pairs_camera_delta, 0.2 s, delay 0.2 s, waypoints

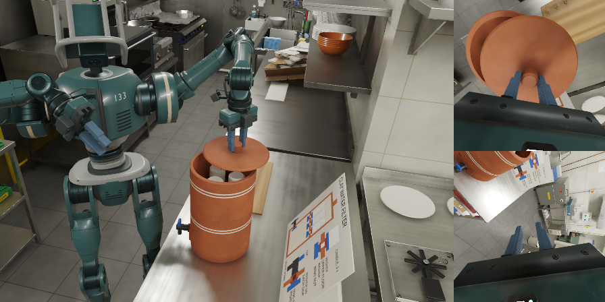R -310 -12 910, 71 71 1, 56 -55 -62, 27. L 30 -19 1104, -4 85 52, 77 -31 56, 33. Base. Camera 919, 4 -86 -51

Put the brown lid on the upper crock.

R: position x=-1 y=+0 z=+0 rotation rx=+0.1 ry=+0.0 rz=-0.2 | L: position x=-38 y=+24 z=-22 rotation rx=-0.1 ry=-0.3 rz=-0.1 grip=-33 | base forward=+0 left=+0 turn_left=+0.0
